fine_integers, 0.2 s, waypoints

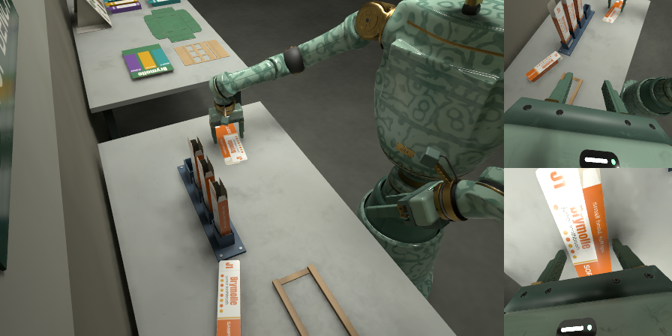R 442 -500 19, -2 0 -100, 93 -38 -2, 86. L 514 160 288, 15 -74 -66, -98 -1 -21, 55. Base. Camera 1003 388 847, -44 -58 -68, -79 61 -2
44243,-49975,1937,-25972,-17424,276,8550,51406,16001,28829,17135,-18618,9831,5522,0,0,0

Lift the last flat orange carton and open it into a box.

44283,-49981,1224,-25970,-17465,269,8550,51419,16023,28816,17132,-18614,9835,5522,3,4,2
